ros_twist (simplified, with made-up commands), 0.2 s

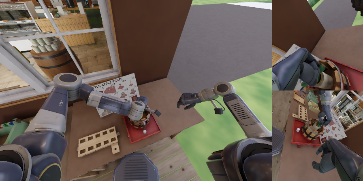R 408 -316 271, 5 -1 -100, 25 97 1, 14, tips 15 26 124, 15 67 125, 7 43 74, -10 40 66, -22 39 60. L 438 -69 237, 12 -7 -99, -95 29 -13, 0, tips 21 -44 80, 17 -48 125, 6 -44 74, -10 -40 66, -22 -38 60. Base. Camera 112 -4 802, 65 -1 -76, -2 -100 0

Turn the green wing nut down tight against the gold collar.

right_twist: {linear: {x: -0.002, y: -0.001, z: 0.001}, angular: {x: 0.00, y: 0.00, z: 0.00}}
right_gripper: {position: 0.014}
right_thumb: {thumb_x: 0.000, thumb_y: 0.000, thumb_z: 0.000}
right_index: {index_x: 0.000, index_y: 0.000, index_z: 0.000}
right_middle: {middle_x: 0.000, middle_y: 0.000, middle_z: 0.000}
right_ring: {ring_x: 0.000, ring_y: 0.000, ring_z: 0.000}
right_little: {little_x: 0.000, little_y: 0.000, little_z: 0.000}
left_twist: {linear: {x: -0.130, y: 0.060, z: 0.000}, angular: {x: 0.00, y: 0.00, z: 0.00}}
left_gripper: {position: 0.000}
left_thumb: {thumb_x: 0.000, thumb_y: 0.000, thumb_z: 0.000}
left_index: {index_x: 0.000, index_y: 0.000, index_z: 0.000}
left_middle: {middle_x: 0.000, middle_y: 0.000, middle_z: 0.000}
left_ring: {ring_x: 0.000, ring_y: 0.000, ring_z: 0.000}
left_little: {little_x: 0.000, little_y: 0.000, little_z: 0.000}
cmd_vel: {linear: {x: 0.000, y: 0.000}, angular: {z: 0.00}}
